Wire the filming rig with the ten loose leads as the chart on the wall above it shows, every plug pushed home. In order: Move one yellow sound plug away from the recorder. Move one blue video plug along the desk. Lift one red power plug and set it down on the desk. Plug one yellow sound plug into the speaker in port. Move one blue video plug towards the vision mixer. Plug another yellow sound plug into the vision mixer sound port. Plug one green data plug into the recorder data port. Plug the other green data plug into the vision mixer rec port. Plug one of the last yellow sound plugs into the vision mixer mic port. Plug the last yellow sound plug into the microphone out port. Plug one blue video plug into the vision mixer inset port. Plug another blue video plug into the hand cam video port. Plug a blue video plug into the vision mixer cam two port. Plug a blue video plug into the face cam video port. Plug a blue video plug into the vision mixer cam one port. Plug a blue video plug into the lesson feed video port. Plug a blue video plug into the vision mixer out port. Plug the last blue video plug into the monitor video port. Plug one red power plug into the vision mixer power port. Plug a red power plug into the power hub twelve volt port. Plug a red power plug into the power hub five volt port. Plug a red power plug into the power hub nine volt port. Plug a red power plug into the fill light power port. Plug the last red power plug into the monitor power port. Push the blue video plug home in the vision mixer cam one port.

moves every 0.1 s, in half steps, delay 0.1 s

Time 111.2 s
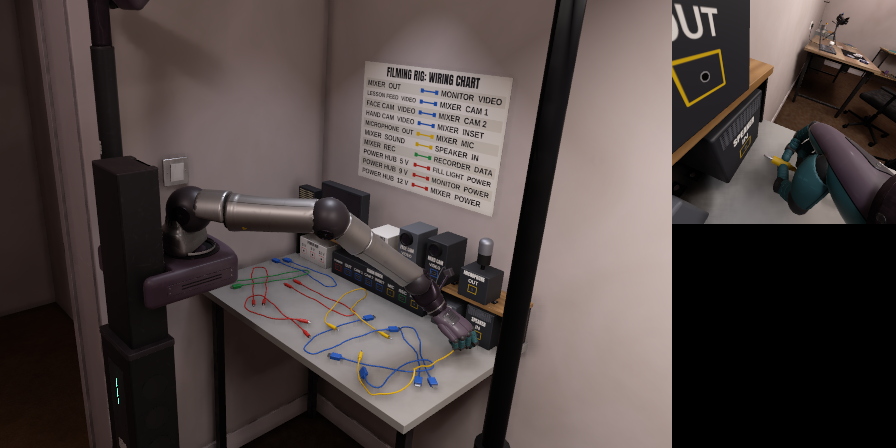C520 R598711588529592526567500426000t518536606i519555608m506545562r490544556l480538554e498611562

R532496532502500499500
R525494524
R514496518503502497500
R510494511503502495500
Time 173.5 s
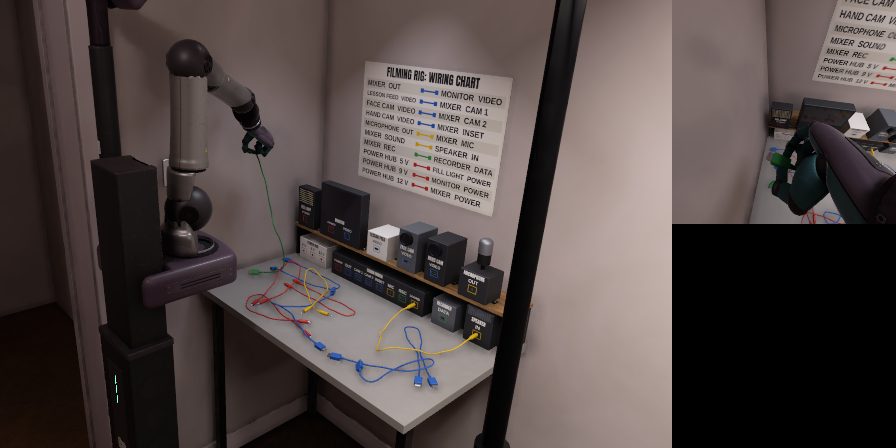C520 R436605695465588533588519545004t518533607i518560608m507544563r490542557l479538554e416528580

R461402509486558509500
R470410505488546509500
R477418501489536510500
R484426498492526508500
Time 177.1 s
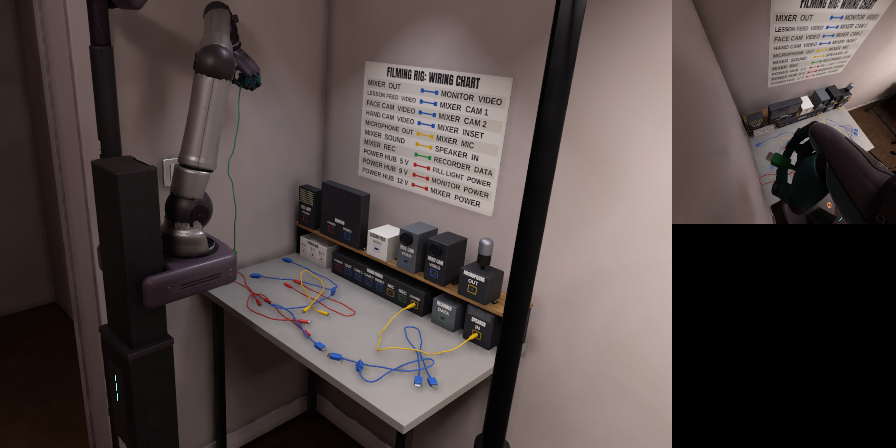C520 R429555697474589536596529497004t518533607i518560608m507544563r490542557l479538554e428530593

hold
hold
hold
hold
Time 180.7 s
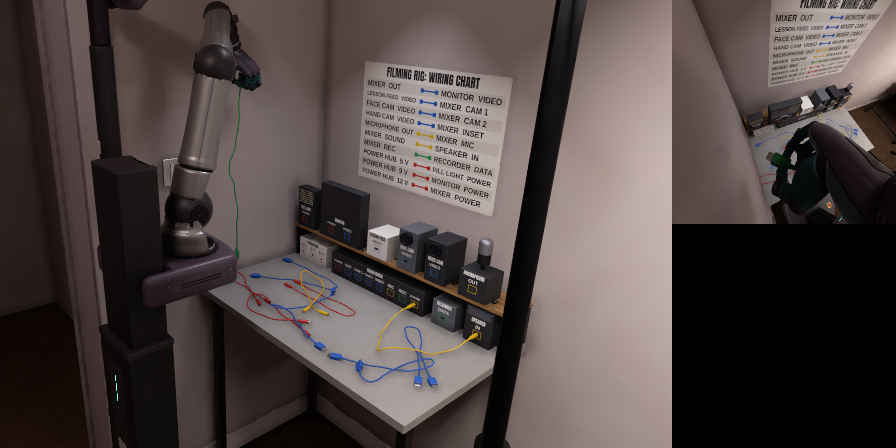C520 R429555697474589536596529497004t518533607i518560608m507544563r490542557l479538554e428530593

hold
R517500481503498505500
R535502465506496510500
R551504450507494514500
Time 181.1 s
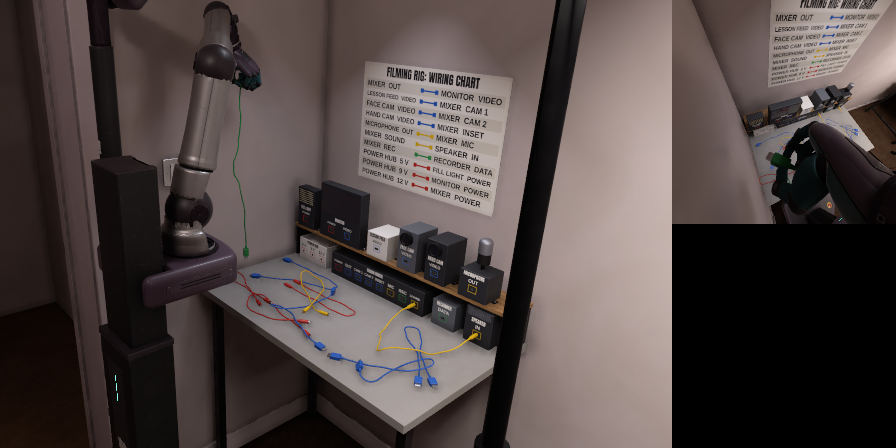C520 R429555697473589536595530498004t518533607i518560608m507544563r490542557l479538554e428530592

R559506442508494518500
R566508439508494518500
R573508435508494516500
R583508427507494512500
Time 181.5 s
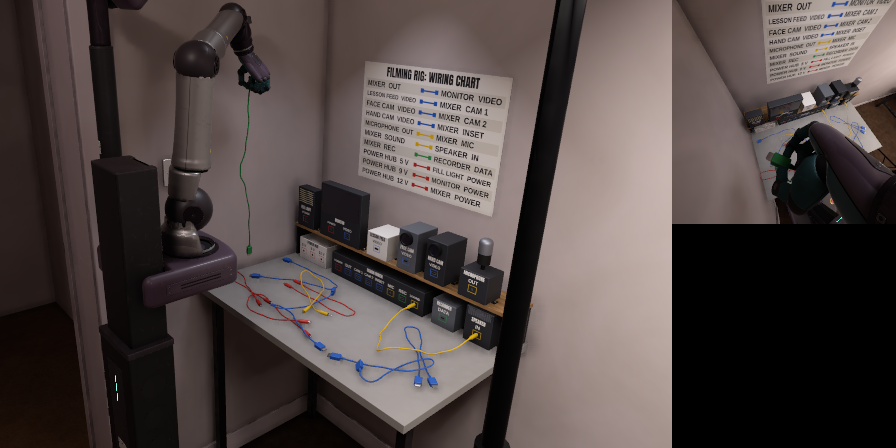C520 R437556689464585539593538502004t518533607i518560608m507544563r490542557l479538554e418528582

R591506421506496508500
R599506412505498505500
R606508406
R616510398501500504500
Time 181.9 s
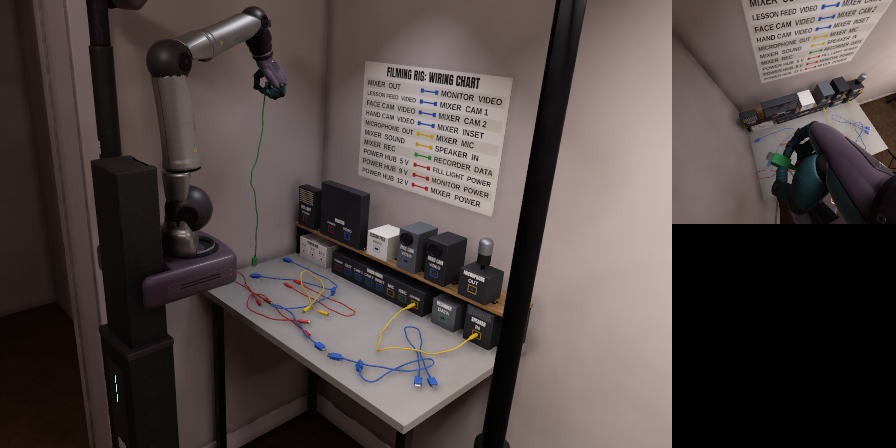C520 R450558678459582541590543506004t518533607i518560608m507544563r490542557l479538554e404528578

R622510393501498504500
R626510390
R626510390501498502500
R624512391501498502500
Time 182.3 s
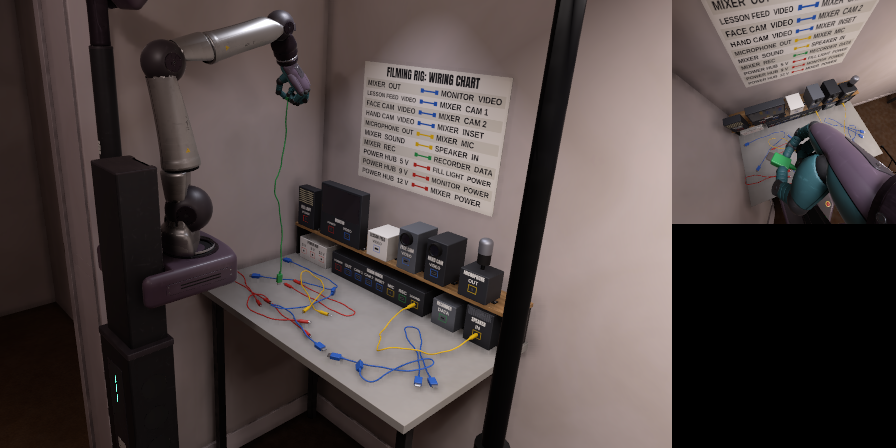C520 R468559663457580541589545507004t518533607i518560608m507544563r490542557l479538554e402528578

R619512394501498502500
R609510402
R602510409501500502500
R591514419501500502500
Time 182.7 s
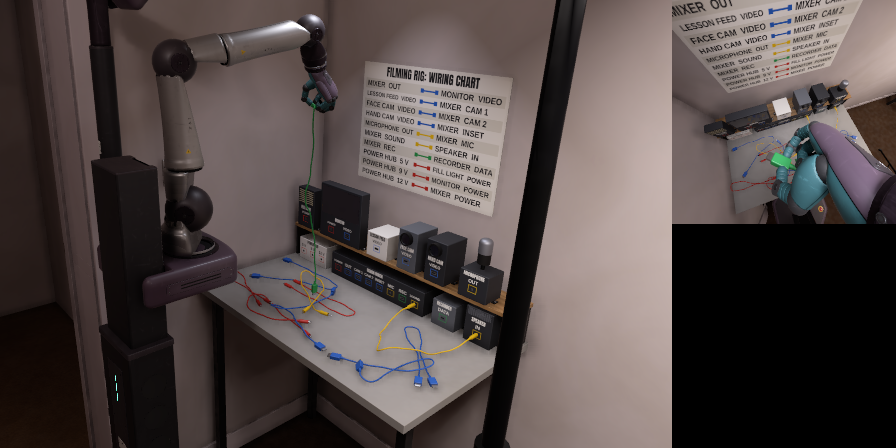C520 R487561647455579541588546508004t518533607i518560608m507544563r490542557l479538554e409528579

R581518427501500502500
R570526436
R560534444500500502500
R550542454
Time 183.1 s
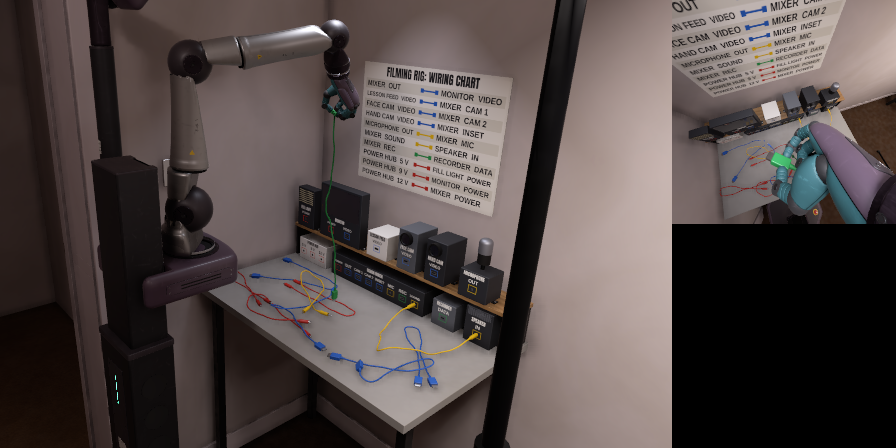C520 R501564634454578542588547509004t518533607i518560608m507544563r490542557l479538554e419528579

R542548463500500502500
R532550470
R524552475
R522560474499506496500
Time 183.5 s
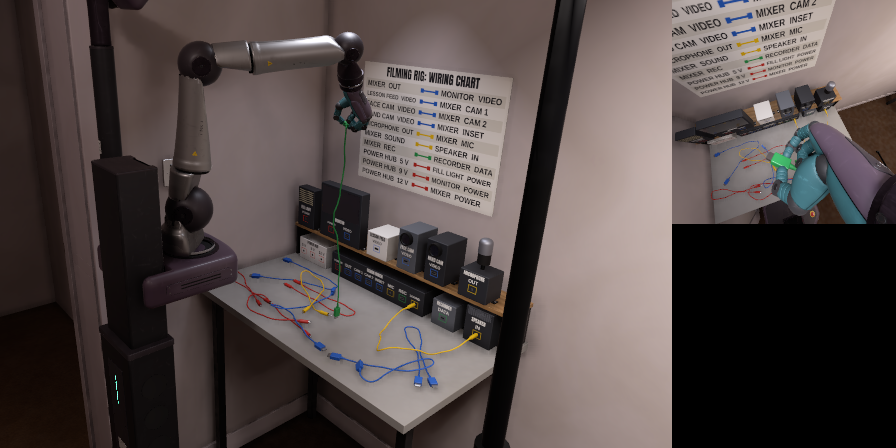C520 R508572628453578542587548509004t518533607i518560608m507544563r490542557l479538554e423528579

R526572467498516489500
R539594448496532483500
R556616429492548473500
R570634410487562468500
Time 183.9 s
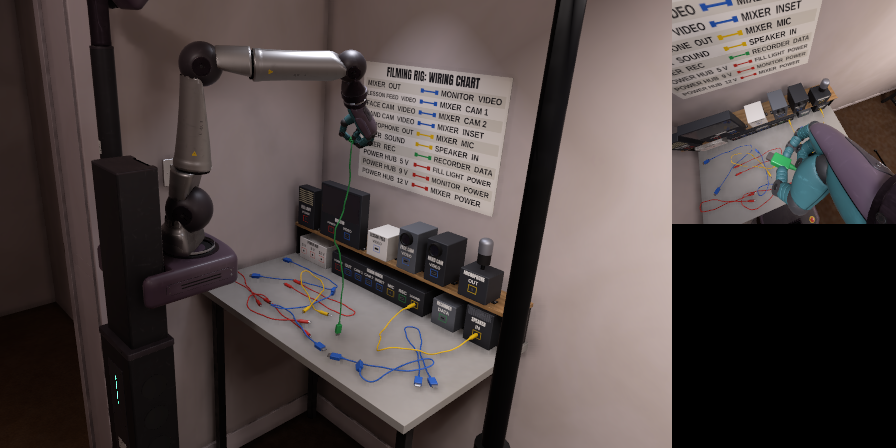C520 R512581624458580544589545503004t518533607i518560608m507544563r490542557l479538554e422528579

R579646399484570463500
R584652394480574462500
R586654397478574464500e548506497
R582646406477568466500
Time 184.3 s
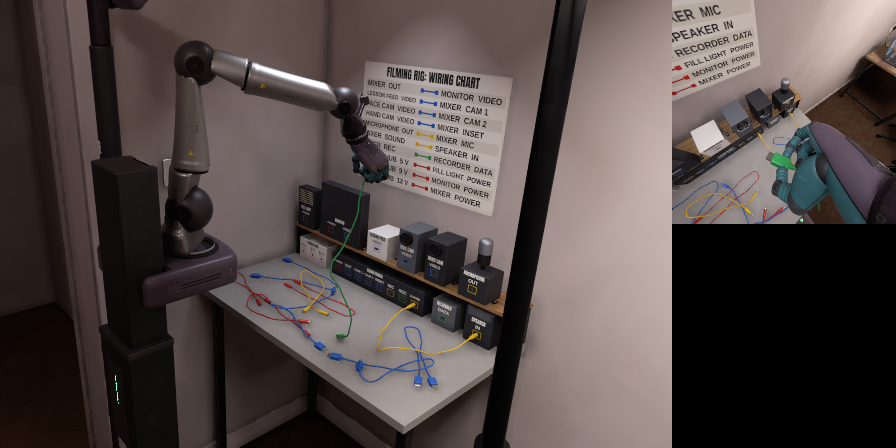C520 R525604610488588547590529468004t518533607i518560608m507544563r490542557l479538554e421528579

R576636421478560470500
R570636436480550473500
R571650453483542477500
R567664470486530482500
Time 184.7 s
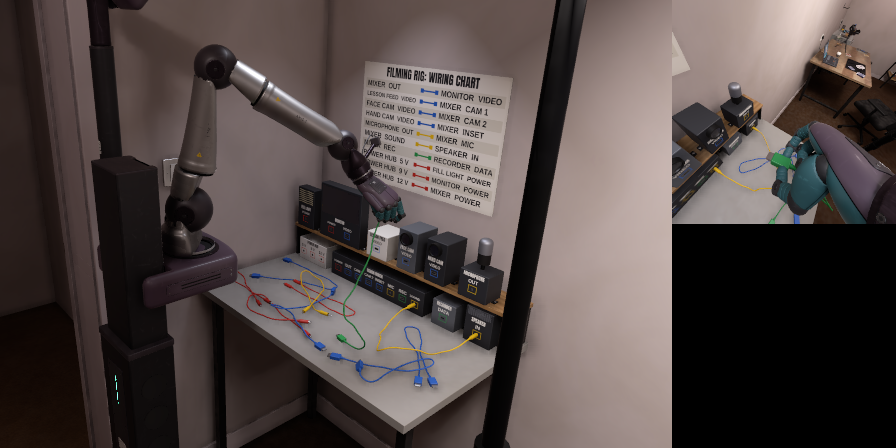C520 R539626595517592535577510436003t518533607i518560608m507544563r490542557l479538554e433530581

R561670492
R552668506
R544660512497500495500
R541648516e577670713
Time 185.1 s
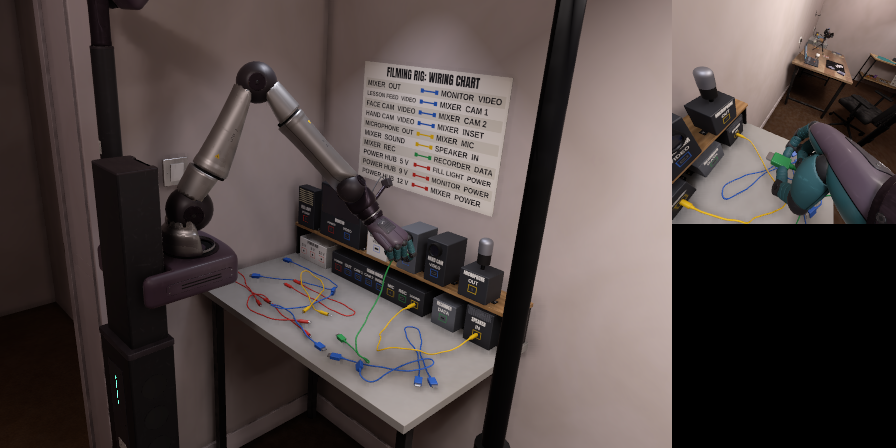C520 R549652592527592527568501427003t518534607i518560608m507544563r490542557l479538554e454541600

R543640518497496495500e565680680
R553646527499494496500e563688634
R562664533499494496500e565700599
R577670549
